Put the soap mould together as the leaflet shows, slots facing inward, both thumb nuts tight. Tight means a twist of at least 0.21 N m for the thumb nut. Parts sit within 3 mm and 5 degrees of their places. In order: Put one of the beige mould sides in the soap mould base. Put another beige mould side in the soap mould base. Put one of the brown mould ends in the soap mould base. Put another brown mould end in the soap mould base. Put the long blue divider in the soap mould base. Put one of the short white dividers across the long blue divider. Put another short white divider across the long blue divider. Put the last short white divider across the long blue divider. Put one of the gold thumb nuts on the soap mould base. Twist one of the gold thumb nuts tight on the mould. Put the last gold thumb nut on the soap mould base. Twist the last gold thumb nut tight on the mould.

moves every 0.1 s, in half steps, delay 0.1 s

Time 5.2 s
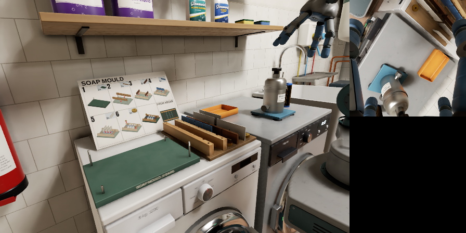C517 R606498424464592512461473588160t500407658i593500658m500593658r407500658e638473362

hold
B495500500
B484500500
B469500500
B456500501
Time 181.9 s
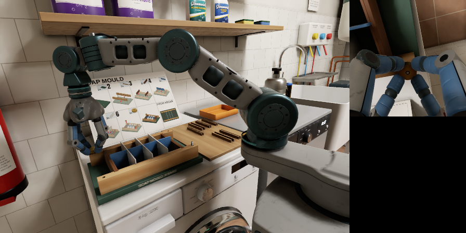C517 R426562377500600500414500551022t500479656i520500657m500521656r479500656e498497368

R502498500500604500500
R502498500500586500500
R500498500500564500500
R500498500500536500500t500510495i483499491m500483491r517499491
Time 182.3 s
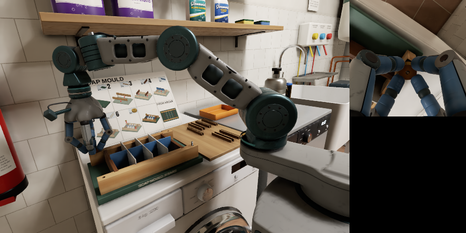C517 R426562377500600500470500596022t500480656i520500656m500521656r479500656e498495367

hold
hold
R502498500500522500500
R502498500500538500500
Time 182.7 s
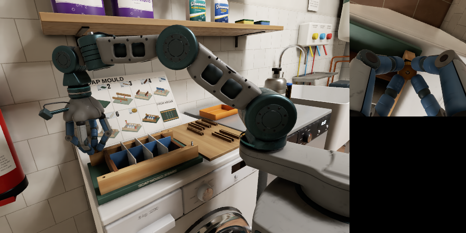C517 R426562377500600500487500599022t500480656i520500657m500521656r479500656e498495367

R500498500500528500500
R500498502500512500500i482499490m500482490r518499491
hold
hold
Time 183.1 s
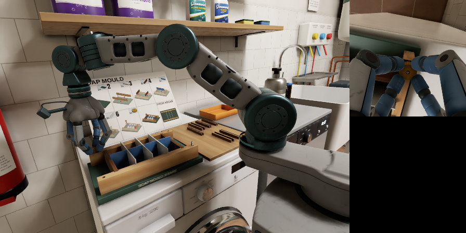C517 R426562377500600500503500600022t500480656i521500656m500521656r479500656e497495367

R502500500t500516492i473499484m500473484r527499484
Rt500518490i471499481m500471481r529499481
R500502500500516500500i470499481m500470481r530499481
R500502500500542500500i470499481r529499482
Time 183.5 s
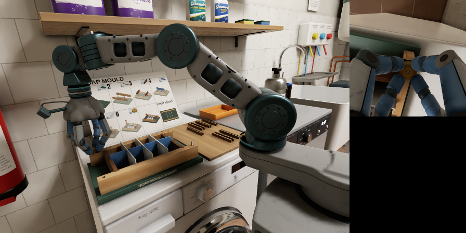C517 R426562377500600500504500600021t500480656i520500656m500520656r480500656e498495367

R500502500500546500500t500518490i469499480m500470481r530499481
Ri478500486m500478486r522500486
R500510500500508498500t500514493i477500485m500477485r523500485
hold
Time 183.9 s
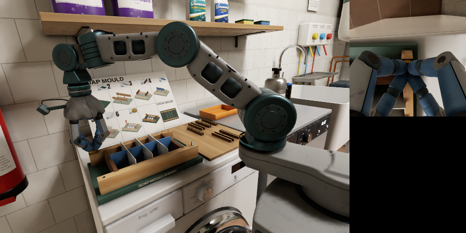C517 R426561377499600500526500597009t500485653i513500653m500514653r486500653e498494366

Rt500513493i478500486m500478486r522500486
Rt500510494i481500488m500481488r519500488
Rt500501499i494500496m500494496r506500496
Rt500490503i510500503m500509503r491500503
Rt500486504i515500504m500515504r485500504
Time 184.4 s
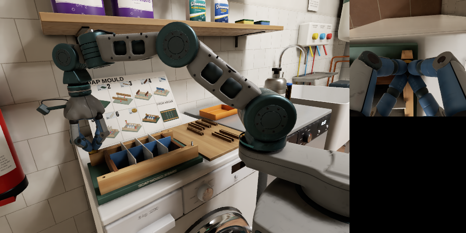C517 R426561377499600500526500597009t500485653i513500653m500514653r486500653e497494366

Rt500484505i518500505m500518505r482500505
Rt500488503i517500504m500515504r481500505
Rt500497501i506500502m500505502r479500507
Rt500501500i500500501r493500502
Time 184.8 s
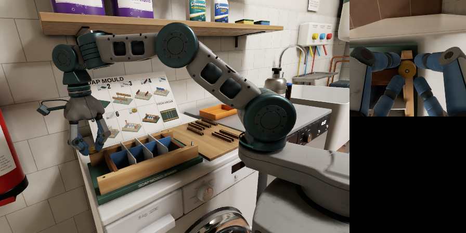C517 R426562377500600500527500596040t500470658i529500657m500529657r474500656e497494366

R502492498i497500500m500498500r502500500
R500484500r505500499
R502474500
R508464502502498502500
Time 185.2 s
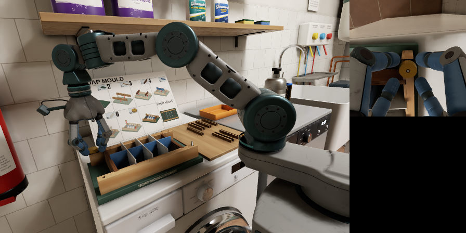C517 R426560377500600500527500596040t500471658i529500658m500530658r469500658e498494366

R520462505504496506500
R535468508506492508500r501500500
R549480513507488510500
R563492518509484511500e591454512
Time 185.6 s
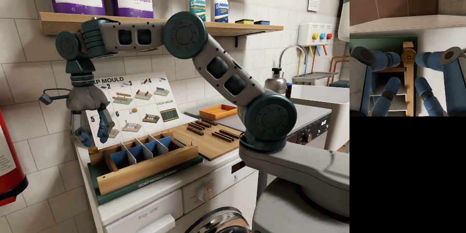C517 R430553378496600503524498597039t500471658i529500658m500529658r470500658e504488365

R579498521513482513500e607454515
R590498523515480515500e619452513
R598498524515476515500
R608500527515474511500
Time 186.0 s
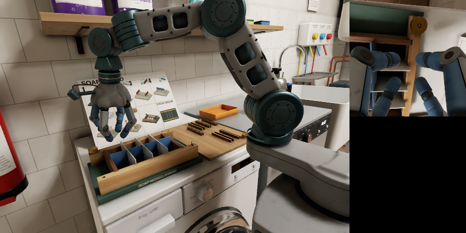C517 R448552383483598512509490599039t500471658i529500658m500529658r471500658e533475368

R616500531515474509500
R622500533514472505500
R626500532512472501500
R628502534512470499500
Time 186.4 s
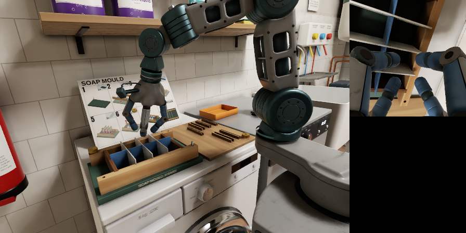C517 R473552390473595518490478597039t500471658i529500658m500529658r471500658e563470371

R630502536510470495500
R630500536507470492500
R628500536505470488500
R628500534503470486500
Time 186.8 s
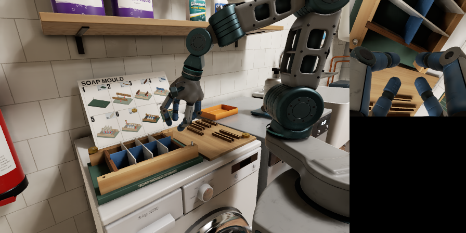C517 R501552398471594519468472590039t500471658i529500658m500529658r471500658e590472370

R624500534501472484500
R620500535497472480500
R614500533495474478500
R606500532493476478500
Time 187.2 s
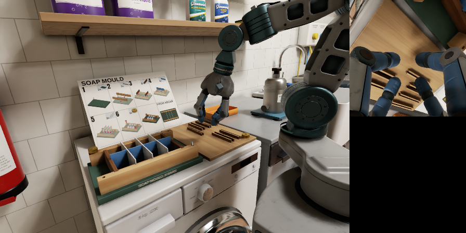C517 R524552404477596515449475582039t500471658i529500658m500529658r471500658e603474363

R598504530493476478500
R588514527491478479500
R576526523491482481500
R563538520491486483500
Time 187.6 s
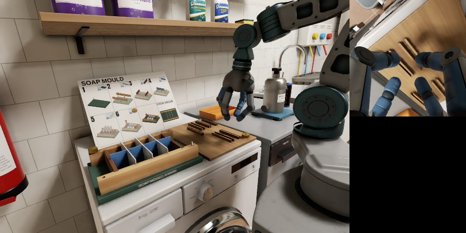C517 R546554410489599507432487572039t500471658i529500658m500529658r471500658e605473358

R551544517491488485500
R537546512493492488500
R522540507498496494500
R510530503500498496500
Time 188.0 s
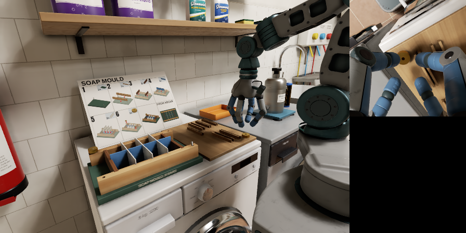C517 R558564413499600500424499565039t500471658i529500658m500529658r471500658e601471362

R502518500
hold
hold
hold
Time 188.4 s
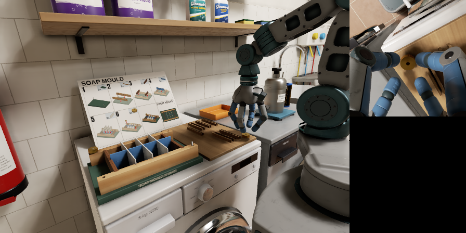C517 R559567414500600500424500565039t500471658i529500658m500529658r471500658e600471363

hold
hold
R500510500t500501500r501500500
R500522500
R500530500
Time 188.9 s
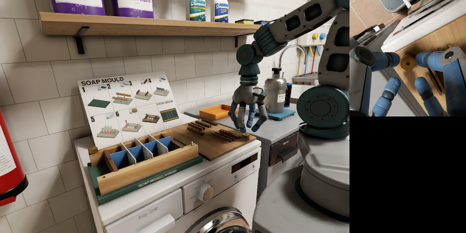C517 R559568414500600500424500565039t500471658i529500658m500529658r471500658e600471363

R498532500e497498520
R500524500e501498518
R502514500e501500510
hold
